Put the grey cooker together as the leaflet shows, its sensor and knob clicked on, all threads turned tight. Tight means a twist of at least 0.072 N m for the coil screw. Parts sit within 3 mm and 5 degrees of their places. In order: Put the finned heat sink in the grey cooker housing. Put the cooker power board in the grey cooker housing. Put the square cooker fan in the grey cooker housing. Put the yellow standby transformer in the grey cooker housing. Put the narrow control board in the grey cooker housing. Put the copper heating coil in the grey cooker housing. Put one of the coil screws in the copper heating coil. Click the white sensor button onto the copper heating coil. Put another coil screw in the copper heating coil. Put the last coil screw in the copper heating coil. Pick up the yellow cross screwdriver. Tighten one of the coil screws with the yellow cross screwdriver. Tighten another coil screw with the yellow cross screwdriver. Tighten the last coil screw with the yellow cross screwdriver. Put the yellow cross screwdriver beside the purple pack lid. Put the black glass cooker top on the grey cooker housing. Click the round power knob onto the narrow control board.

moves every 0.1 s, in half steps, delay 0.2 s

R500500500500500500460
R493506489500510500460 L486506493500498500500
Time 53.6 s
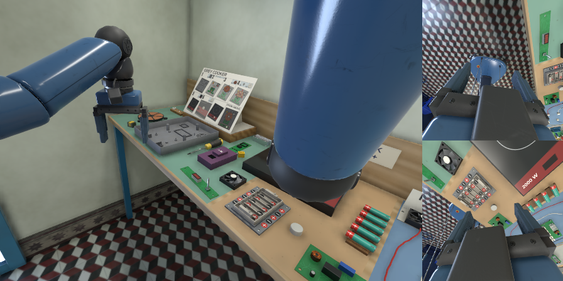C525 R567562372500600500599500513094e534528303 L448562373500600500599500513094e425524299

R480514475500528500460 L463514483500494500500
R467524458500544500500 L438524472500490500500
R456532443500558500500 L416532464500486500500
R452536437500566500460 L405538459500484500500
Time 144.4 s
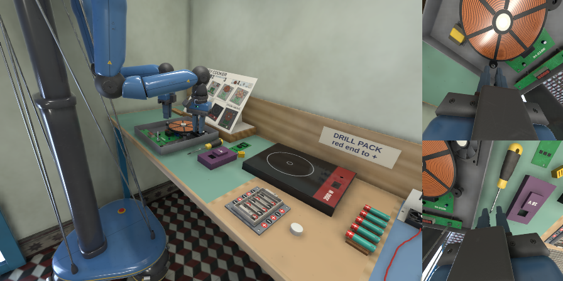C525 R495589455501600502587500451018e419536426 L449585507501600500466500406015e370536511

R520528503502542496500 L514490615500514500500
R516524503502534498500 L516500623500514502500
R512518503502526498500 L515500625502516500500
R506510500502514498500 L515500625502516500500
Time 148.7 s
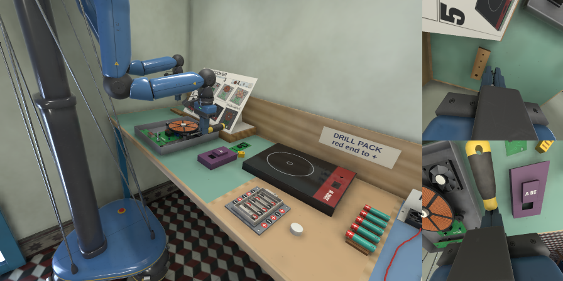C525 R499586457500600501565500424005e424536428 L449583568500600501438501422008e382533525

L517500421500536502500
L555500424500548500500
L577502427498556500500
L579502433498554500500
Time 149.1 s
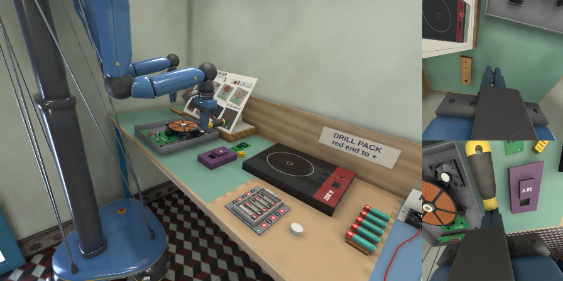C525 R499583456500600500565500424005e425536428 L453583549500600501416500445008e379534520

R500500500 L568500443500546500500
L553498454500538500500
L541498465498528498500
L521498481498514498500
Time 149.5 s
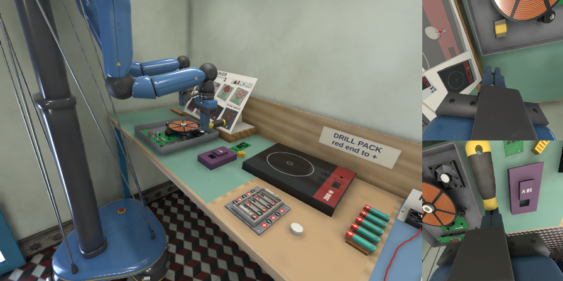C525 R499583457500600500565500424005e425536428 L466583538499600501404499473008e389531519

hold
L500500500500500500500
hold
hold
B496497500
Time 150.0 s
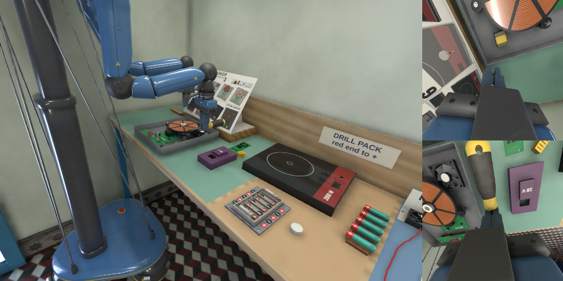C525 R499583457500600500565500424005e425536428 L469583536500600500402500479008e391531519

B489493500
B481487500
R496498494500500500500 B475482500
B469478500
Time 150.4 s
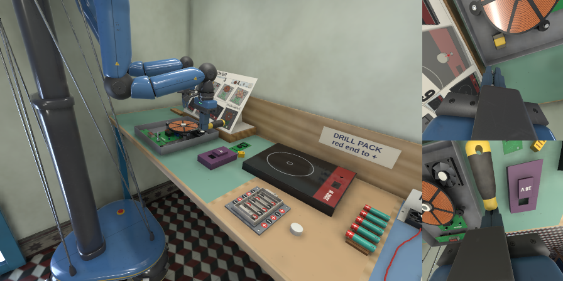C525 R498583451500600500565500424005e424536423 L468583530500600499402500479008e390531514

R499498492 B464475499
B461472499
B460471500
B461472500
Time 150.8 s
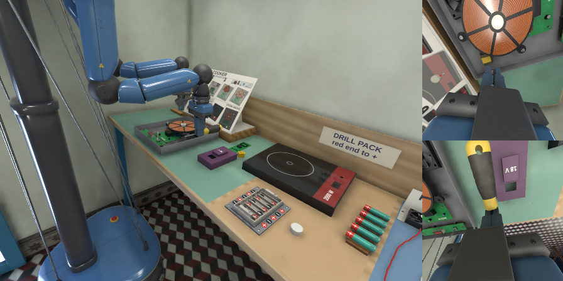C525 R493583430500600500565500424005e420536405 L463583510500600500402500479008e386531495

B462474500
B465476500
B469478500
B475482499
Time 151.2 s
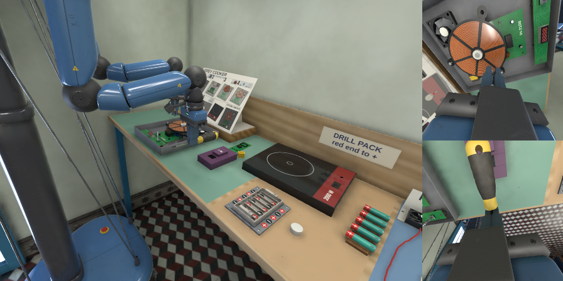C525 R488583413500600500565500424005e415536385 L459583492500600500402500479008e381531475

B482487499
B489492500
hold
hold
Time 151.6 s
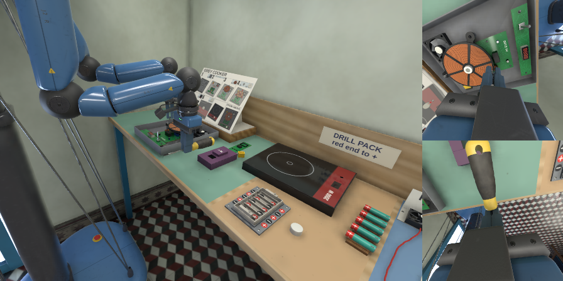C525 R486583401500600500565500424005e412536375 L456582481500600501402500480008e379531465

hold
hold
hold
hold
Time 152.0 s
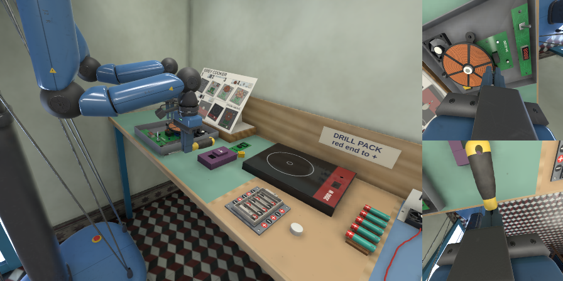C525 R486583403500600500565500424005e412536375 L457583483500600500402500479008e379531465

L517498485 B500500500
L538498479
L556502474
L564508468
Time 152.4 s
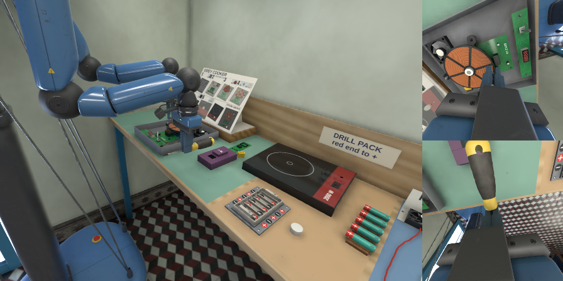C525 R486583402500600500565500424005e412536375 L460582480500600500402500479008e382529465

L556516470
L544526473
L532528478500502498500
L523524486
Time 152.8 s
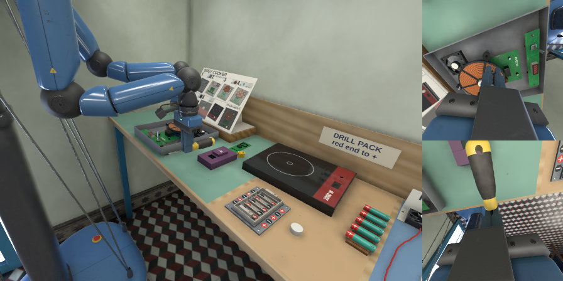C525 R486583403500600500565500424005e412536375 L474587473499600500402499480008e394524464

L512514495
hold
L500500500
hold
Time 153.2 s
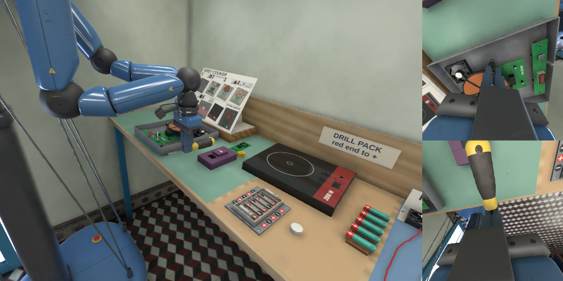C525 R486583403500600500565500424005e412536375 L476590472500600500402500480008e397521463

hold
hold
hold
L500500498
hold
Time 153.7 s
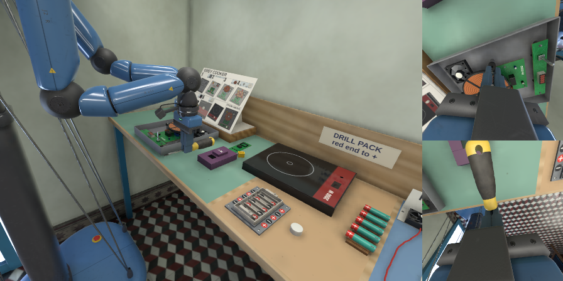C525 R486583403500600500565500424005e412536375 L476590471500600500402500480008e397521463

hold
hold
L500506502
L500514504
L500516504
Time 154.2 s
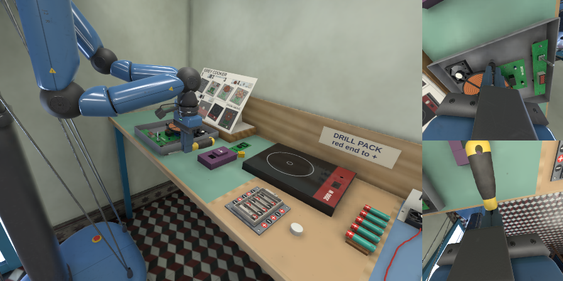C525 R486583403500600500565500424005e412536375 L476590471500600500402500480008e397521463

L500516502
L500514502
L500514502
L500512500
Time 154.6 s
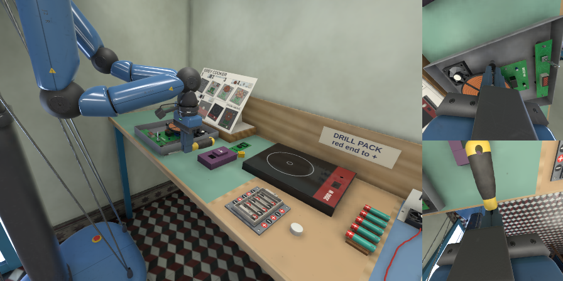C525 R486583403500600500565500424005e412536375 L476594472500600500402500480008e398521463

L498510500
L500506500
L500504500
hold
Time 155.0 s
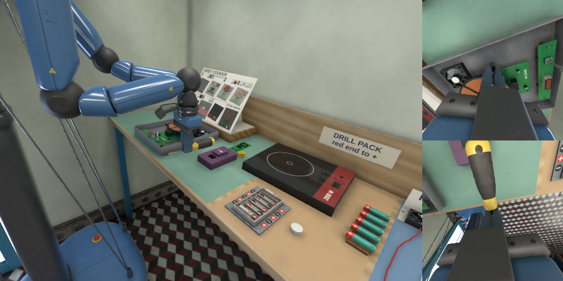C525 R486583403500600500565500424005e412536375 L476597472500600500402500480008e398520464

hold
L500500500
hold
L500500500500500500510
L500500500500500500507
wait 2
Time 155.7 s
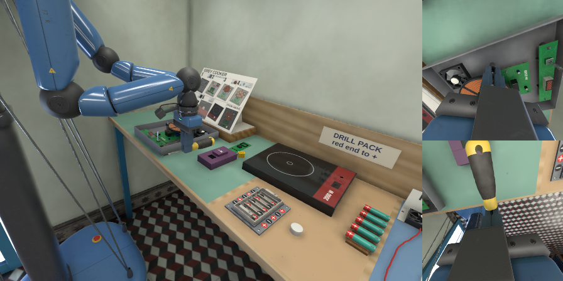C525 R486583403500600500565500424005e412536375 L476597472500600500402500480008e399520464

hold
hold
R498498504500498500500
R490498521500484500500
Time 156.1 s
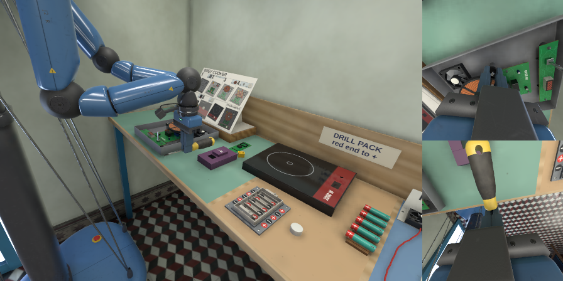C525 R486583403500600500565500424005e412536375 L476597472500600500402500480015e399520464

R481498545500466500500 L498494500
R473500566500450500500 L498468500
R466500582502438500500 L496440504500500500540
R462498590502434500500 L479432521500500500540
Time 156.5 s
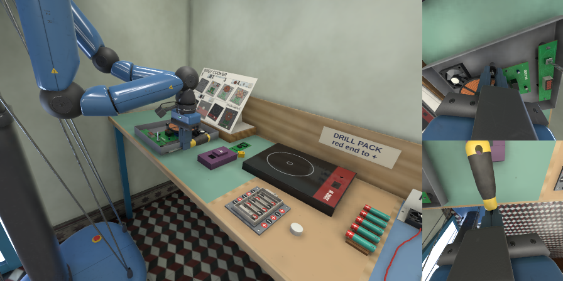C525 R482583414500600499584500446005e413536374 L476592472500600500402500480015e398521463

R462498590502434500500 L455444539500498500540
R462500590500432500500 L430468561500500500540
R462498592500432500500 L411490576500500502534
R464498592502434502500 L402500583
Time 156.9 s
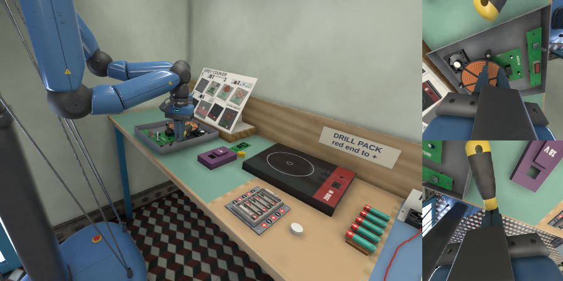C525 R473583434500600499600500495005e418537377 L465582482501600500402501480043e388526466

R464500590502434502500 L404502584
R464500588502432500500 L406502582
R464498586502434500500 L406500580
R469498578502442500500 L415500574
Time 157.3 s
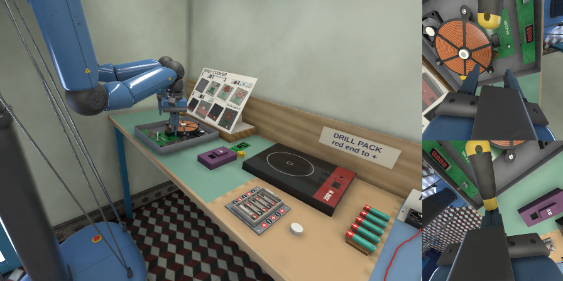C525 R465583454500600500589500545005e423536385 L444582500500600500402500480056e372532468

R473498566500450500500 L423500565
R478498553500460500500 L438500552
R483498541502470500500 L455500539
R490498521502484502500 L477500520
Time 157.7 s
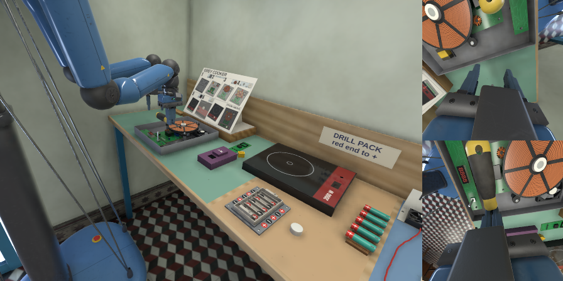C525 R460583466501600499570500571005e426534395 L429582512500600500402500480056e363534469

R498498506
R500500498500500500500
hold
R500498500502500500500 L500500500500498500500
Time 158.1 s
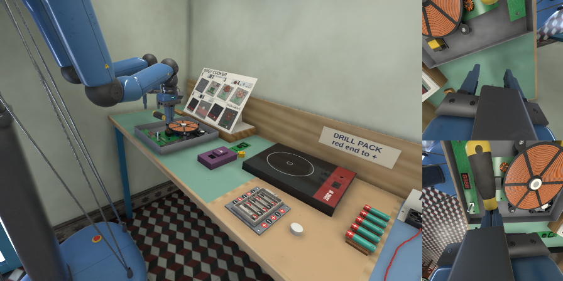C525 R459583469500600500565500576005e427534397 L427582515500600500402500480056e362535469

R500492504514500507500 L496498496500484500500
R497484508527500512500 L495496488500466500500
R495476508541500517500 L493494479500450500500
R495468510551500520500 L494490476500440500500
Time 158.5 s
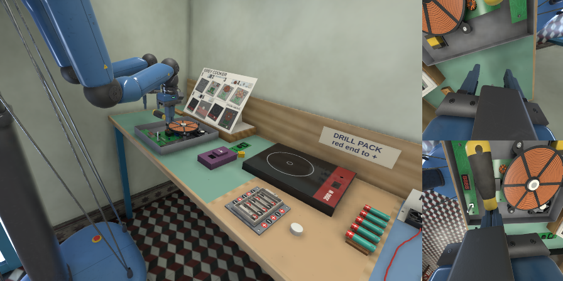C525 R459580470494599514565493576005e426535393 L426582513500600500407500463056e361535468

R495464510555500522500 L492490473500434500500
R495464512553500522500 L492490473500432500500
R495468512549500519500 L492492475500432500500
R495470510543500517500 L492492475500432500500
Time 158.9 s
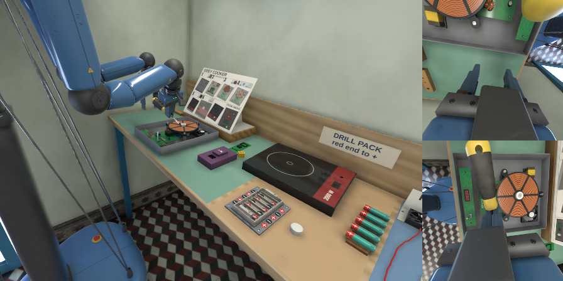C525 R458573473479583551567475569005e422536382 L424580507500600500437500423056e359535465

R497474508533500514500 L492492475500432500500
R498480506525500510500 L492488475498432498500
R498490502514500505500 L496476474490436493500
R498498498504500502500 L500462472483444487500
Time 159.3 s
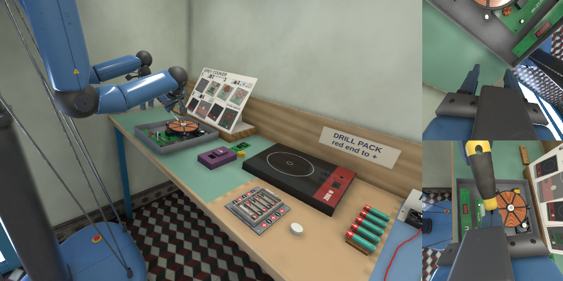C525 R457568474472568568570466563005e418537377 L423578503501600500477500403056e355536463

R500500500 L506442472471452478500
L512424473462458467500
L516412473458462463500
L516408471459462461500
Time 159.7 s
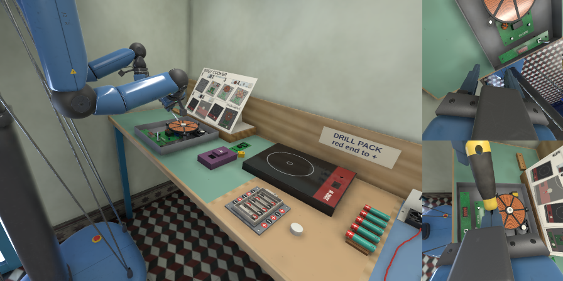C525 R457568474471567569570466562005e418537377 L424563496524595480516476404056e352536462

L516406473459464461500
R500498498 L518410473459466461500
L528436472466472468500
L538472471476478476500
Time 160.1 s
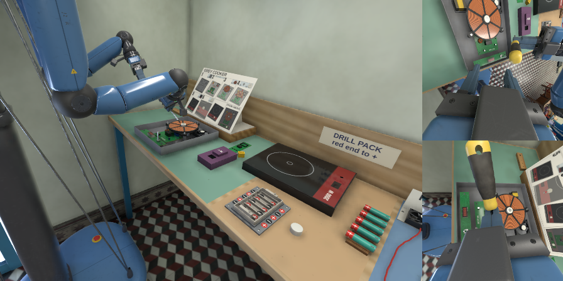C525 R457568474471567569570466562005e418537377 L428544490556575465528443423056e348537459

L552514468485488487500
L560546466494496494500
L558558468
L550554471
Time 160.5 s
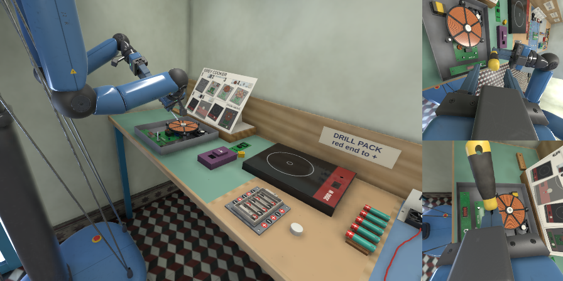C525 R457568474472567569570466562005e418537377 L440548483565566463528433431056e345536456

L542544475
L535536480
L527530486
L519522489500500500460
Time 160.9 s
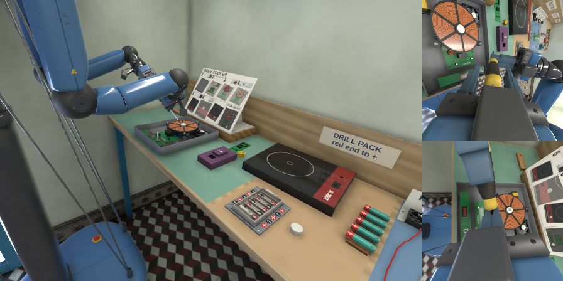C525 R457568474471567569570466562005e418537377 L448557478565566463528433431056e345536457

L511512493500500500460
L504502498500500500460
L500500500500500500460
L498500500500500500463
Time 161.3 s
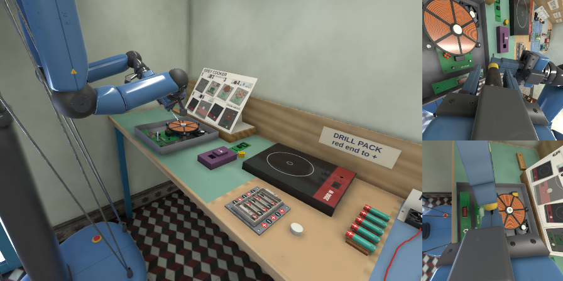C525 R457568474471567569570466562005e418537377 L451560477565566463528433431037e346537457

hold
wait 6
R500498500500500500519
hold
hold
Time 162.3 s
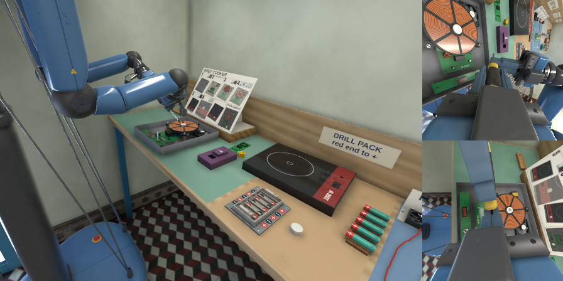C525 R457568474472567569571466562005e418537377 L451560477565566463528433431030e346536457

hold
R500500498
hold
hold
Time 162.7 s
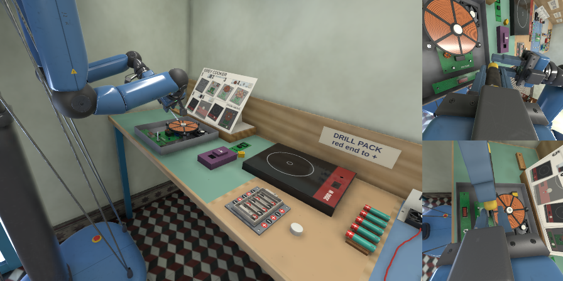C525 R457568474472567569571466562024e418537377 L451560477565566463528433431030e346537457

L500498500
R500496496
R503488486
R508478476 L509496509502492504500
R512470471 L524492526503480514500
R508482465494500498500 L539488545504466526500
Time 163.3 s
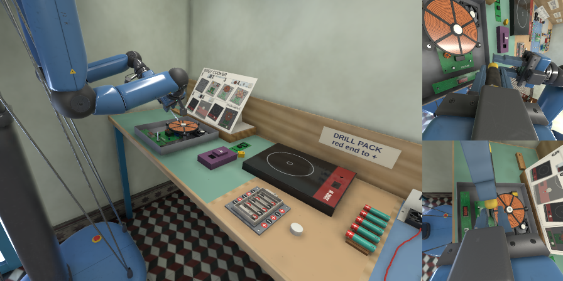C525 R458566472472567569571466562024e417537376 L451560477565567463529434431030e346537458

R501510462480500493500 L552486562506452534500
R497532452465500486500 L559484570505446538500
R494544435453498481500 L559482572505444538500
R491550425447500478500 L555480568505442538500
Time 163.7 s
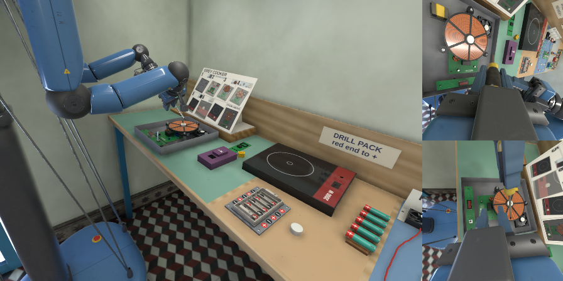C525 R459566462476577559569471566024e415536374 L462557490554583487566448445030e362535465

R491550423445500478500 L552480564503442536500
R491544427449500478500 L543484551500440530500
R492536435455500481500 L536492537496438522500
R494530445463500485500 L526500524493436514500
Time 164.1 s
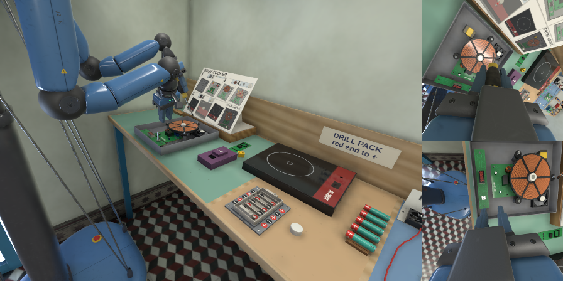C525 R457577446491597524565488575024e413536371 L473554504530595508594471481030e386527473

R495524458469500488500 L519506513491434507500
R498516472478500492500 L517510509490432503500
L516510507490432501500
L516508505490432501500
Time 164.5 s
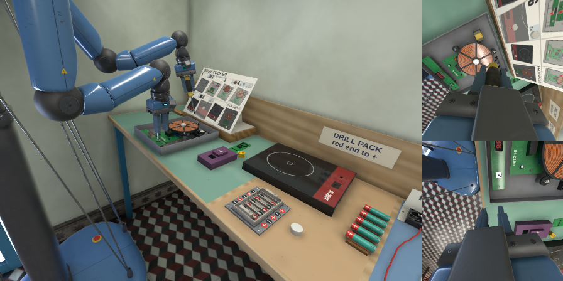C525 R456582437499600502565499576024e413536370 L478555507518597513595479525030e396520475

L518510503488432501500
R498500500 L518510503488432501500
L518510505488432503500
L518508505490432503500
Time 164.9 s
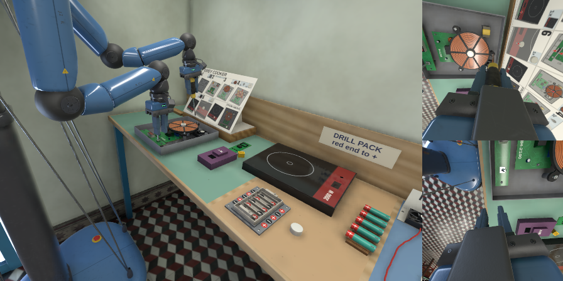C525 R456583436500600500565500576024e413536370 L482558509509599511565486575030e403515477

L518508503490432501500
L516508503490436501500
L514508503490444501500
L512506503492454501500
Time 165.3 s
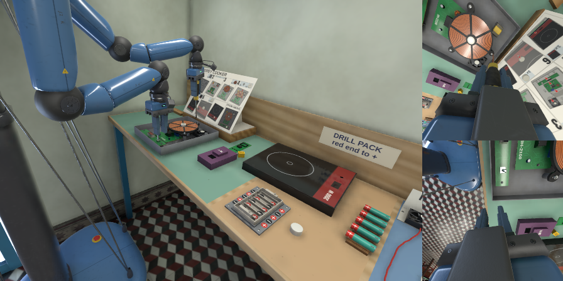C525 R456583436500600500565500576024e413536370 L486560509503600506526493596030e410508480

L510504501494464502500
L506502500496476500500
L502500500500488500500
hold
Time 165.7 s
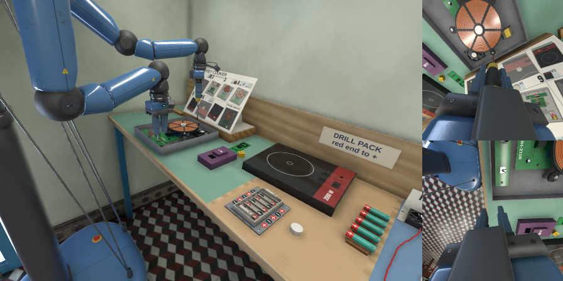C525 R456583436500600500565500576024e413536370 L489561510500600501492499600030e413503482

hold
hold
hold
L500506500498500500500
